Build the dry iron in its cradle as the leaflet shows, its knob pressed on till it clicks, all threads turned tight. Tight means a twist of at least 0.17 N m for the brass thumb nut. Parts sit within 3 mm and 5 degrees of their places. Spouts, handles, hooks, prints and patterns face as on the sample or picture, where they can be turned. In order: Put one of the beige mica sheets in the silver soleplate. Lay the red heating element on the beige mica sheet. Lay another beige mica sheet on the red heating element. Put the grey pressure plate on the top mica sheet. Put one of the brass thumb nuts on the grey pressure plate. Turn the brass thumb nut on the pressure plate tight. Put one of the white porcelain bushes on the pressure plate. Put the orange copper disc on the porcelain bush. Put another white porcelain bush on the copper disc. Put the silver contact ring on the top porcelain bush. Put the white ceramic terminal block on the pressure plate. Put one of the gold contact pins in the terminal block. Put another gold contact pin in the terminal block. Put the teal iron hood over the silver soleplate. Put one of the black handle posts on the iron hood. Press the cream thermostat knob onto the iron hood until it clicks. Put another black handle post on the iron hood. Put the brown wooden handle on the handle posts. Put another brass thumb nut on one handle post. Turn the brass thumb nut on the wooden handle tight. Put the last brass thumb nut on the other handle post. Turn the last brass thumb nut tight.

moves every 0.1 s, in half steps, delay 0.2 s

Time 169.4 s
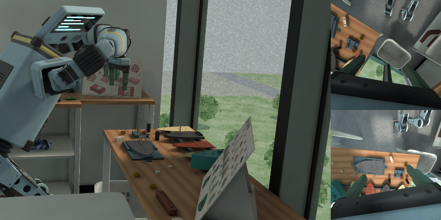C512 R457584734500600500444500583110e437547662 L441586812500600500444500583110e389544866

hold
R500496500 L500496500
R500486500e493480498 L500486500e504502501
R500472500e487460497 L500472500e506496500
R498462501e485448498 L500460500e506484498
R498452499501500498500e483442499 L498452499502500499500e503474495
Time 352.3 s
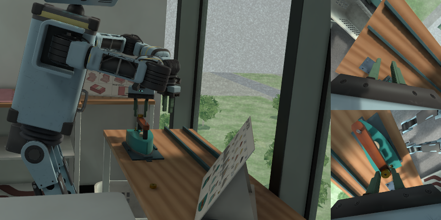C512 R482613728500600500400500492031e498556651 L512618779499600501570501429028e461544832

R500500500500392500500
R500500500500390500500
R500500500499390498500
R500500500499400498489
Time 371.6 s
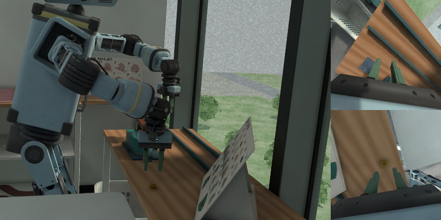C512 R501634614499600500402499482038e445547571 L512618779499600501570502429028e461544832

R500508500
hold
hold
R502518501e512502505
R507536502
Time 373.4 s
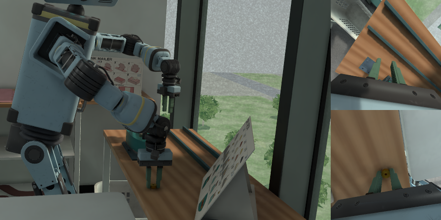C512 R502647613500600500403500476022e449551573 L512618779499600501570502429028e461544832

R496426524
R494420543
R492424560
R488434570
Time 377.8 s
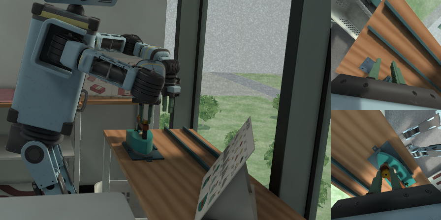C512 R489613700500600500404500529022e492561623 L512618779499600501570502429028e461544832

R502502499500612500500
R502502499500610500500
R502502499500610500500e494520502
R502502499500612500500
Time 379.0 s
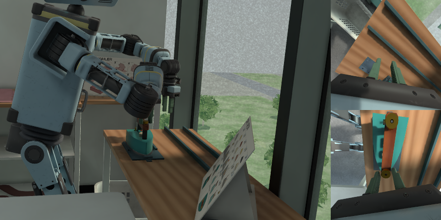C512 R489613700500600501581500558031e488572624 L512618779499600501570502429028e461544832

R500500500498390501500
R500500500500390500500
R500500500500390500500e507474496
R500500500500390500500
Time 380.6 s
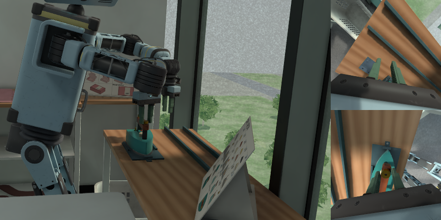C512 R489613700500600501428500430030e494554622 L512618779499600501570501429028e461544832

R500500500500474500500
R500500500500560500500
R500500500500602500500
R500500500500610500500
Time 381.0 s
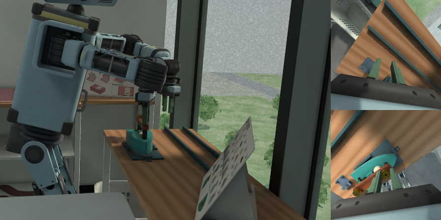C512 R489613700500600501478501402022e495552623 L512618779499600501570502429028e461544832

R500500500500610500496
R500500500500610500500e496514499
R500500500502610499500
R500500500502610499500
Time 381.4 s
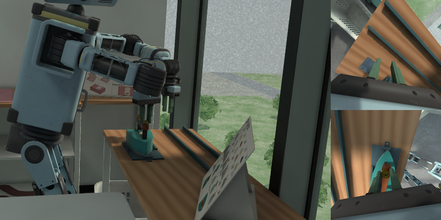C512 R489613700500600500415500448022e494556623 L512618779499600501570502428028e461544832

R500500500502610499500
R500500500500610500500e496516499
R500500500501610502500
R500500500502612499500
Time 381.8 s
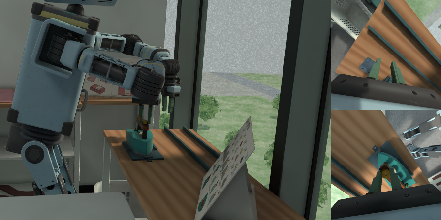C512 R489613700501600500404501528022e492560622 L512618779499600501570502428028e461544831

R500500500502612499500
R500500500500610500500
R502500499500610500500e494518502
R502500499502612499500
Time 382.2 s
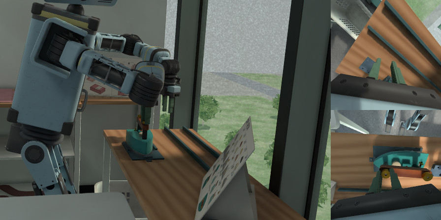C512 R489613700501600500456500590022e491565623 L512618779499600501570501428028e461543831

R502500499502610499500
R500500500502610499500
R500500500500610500500e492522502
R499500498500600500510
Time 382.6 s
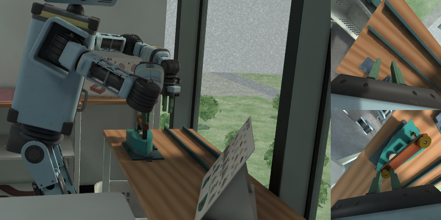C512 R489613700500600500537500593022e489570623 L512618779499600501570501428028e461543831

R499500498500528500508
R500500500500440500500e514466492
R501500502500398500500e520448490
R500500500500390500500
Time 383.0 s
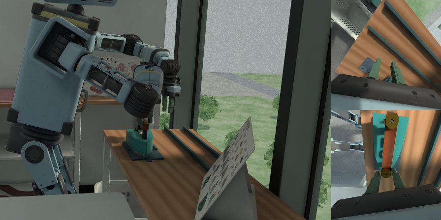C512 R489613700500600500582500558030e488573624 L512618779499600501570502429028e461544831

R500500500500390500500
R500500500500392500500e510476497
R500500500498390501500
R500500500498390501500
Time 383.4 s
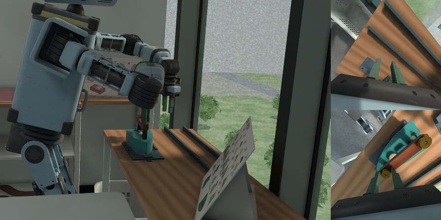C512 R489613700501600500516499599030e491565623 L512618779499600501570502428028e461543831

R500498500500390500500
R500500500500390500500
R500500500500390500500e506476500
R500500500498390501500
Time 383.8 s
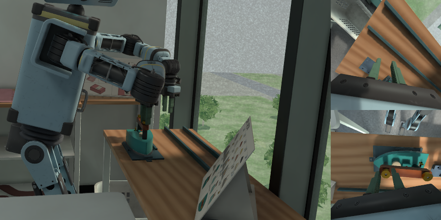C512 R489613700501600500438500578030e493561622 L512618779499600501570501429028e461544832

R500498500500388500500
R500500500500390500500
R500500500500392500500
R500500500498394501500
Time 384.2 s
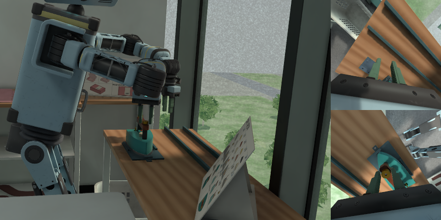C512 R489613700500600500400500506030e494556622 L512618779499600501570502429028e461544832

R500500500500394500500
R500500500500392500500
R500500500499390498500
R500500500499394498500
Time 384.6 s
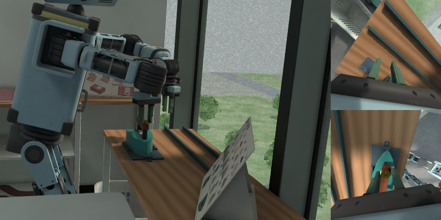C512 R489613700500600500427500432030e494553622 L512618779499600501570502429028e461544832

R500500500500428500500
R500500500500470500500
hold
hold
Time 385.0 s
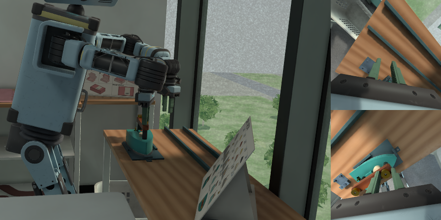C512 R489613700500600500490500401030e495551623 L512618779499600501570502428028e461544832

R500498500500548500489
R500500500501594502500
R500500500501608502500e498512499
R500500500500608500500
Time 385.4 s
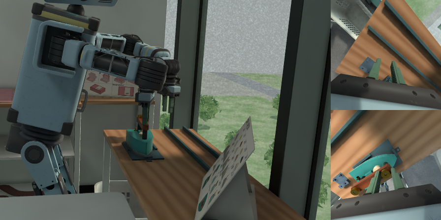C512 R489613700501600500479500402024e495551623 L512618779499600501570502428028e461544832

R500500500500610500495
R500500500500610500500
R500502500500612500500
R500502500500610500500
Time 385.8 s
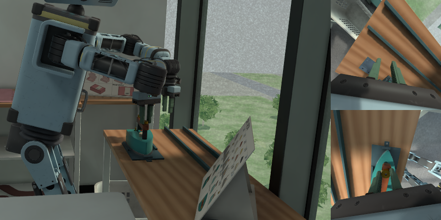C512 R489613700500600500414500449023e494555622 L512618779499600501570502429028e461544832

R500502500500610500500e496514499
R500502500500610500500
R500502500500610500500
R500502500502610499500
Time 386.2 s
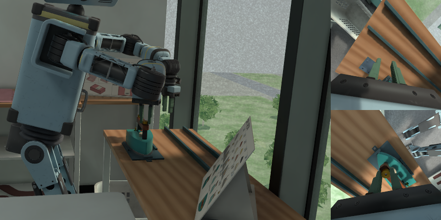C512 R489613700500600500405500530023e493559623 L512618779499600501570501429028e461544832

R500502500502610499500
R500502500500610500500
R500502500500610500500e494518502
R500502500500608500500
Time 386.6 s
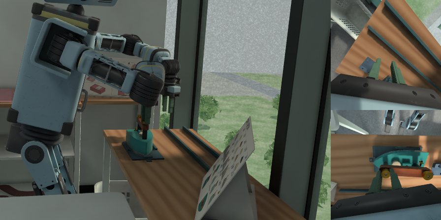C512 R489613700500600500458500591023e491564623 L512618779499600501570502428028e461544831

R500502500500610500500
R500502500502612499500
R500502500502610499500
R500502500500596500510e492518502
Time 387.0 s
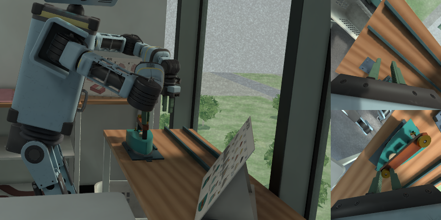C512 R489613700500600500539500592023e490569623 L512618779499600501570502428028e461544831

R500502500500518500508
R500500500500436500500
R500498500500396500500
R500500500500388500500
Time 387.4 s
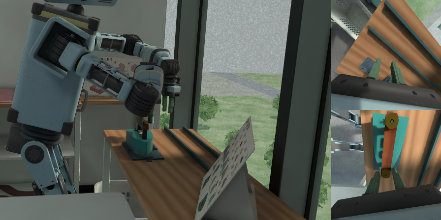C512 R489613700500600500581500559031e488572624 L512618779499600501570501429028e461543831

R500500500500390500500e511472495
R500500500500390500500
R500500500500388500500
R500500500500390500500
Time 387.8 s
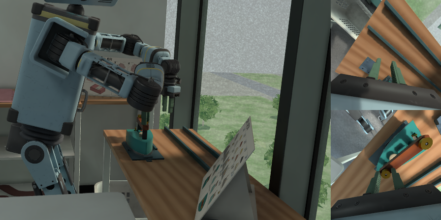C512 R489613700500600500514500599031e490567623 L512618779499600501570502428028e461544831

R500498500498392501500
R500500500498392501500e508474500
R500500500500388500500
R500500500500390500500
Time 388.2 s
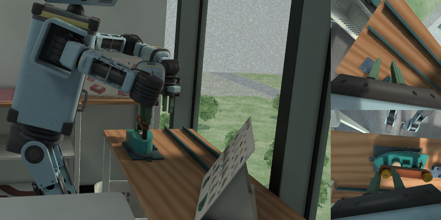C512 R489613700500600500436500577031e492563623 L512618779499600501570502429028e461544832

R500500500500392500500
R500498500500390500500
R500500500498390501500e506476500
R500500500500388500500
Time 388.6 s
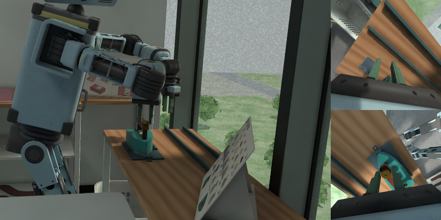C512 R489613700500600501400500504031e493558622 L512618779499600501570502429028e461544831

R500500500500390500500
R500500500500392500500
R500500500500390500500
R500500500499404498483e505480503
